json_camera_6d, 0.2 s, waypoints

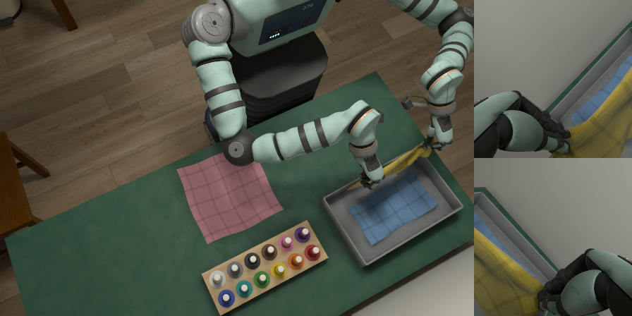R 335 53 1020, -1 37 93, 48 82 -32, 0, tips 12 36 105, 18 40 105, 4 44 106. L 517 -37 1058, -1 37 93, -48 -82 31, 0, tips 13 -34 106, 21 -41 105, 4 -42 106. Base. Camera 1152, 1 -36 -93
{"right": {"position": [0.335, 0.053, 1.020], "rotation": [0.877, -0.445, 0.182, 0.481, 0.816, -0.320], "gripper": 0.000, "thumb": [0.012, 0.036, 0.105], "index": [0.018, 0.040, 0.105], "middle": [0.004, 0.044, 0.106]}, "left": {"position": [0.517, -0.037, 1.058], "rotation": [-0.879, 0.439, -0.186, -0.476, -0.821, 0.315], "gripper": 0.000, "thumb": [0.013, -0.034, 0.106], "index": [0.021, -0.041, 0.105], "middle": [0.004, -0.042, 0.106]}, "base": [0.000, 0.000, 0.000]}

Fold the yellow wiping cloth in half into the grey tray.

{"right": {"position": [0.322, 0.034, 1.027], "rotation": [0.877, -0.443, 0.185, 0.480, 0.819, -0.315], "gripper": 0.000, "thumb": [0.014, 0.052, 0.098], "index": [0.017, 0.032, 0.101], "middle": [0.004, 0.038, 0.102]}, "left": {"position": [0.505, -0.056, 1.065], "rotation": [-0.879, 0.439, -0.186, -0.476, -0.823, 0.310], "gripper": 0.000, "thumb": [0.015, -0.056, 0.098], "index": [0.016, -0.029, 0.100], "middle": [0.004, -0.034, 0.102]}, "base": [0.000, 0.000, 0.000]}
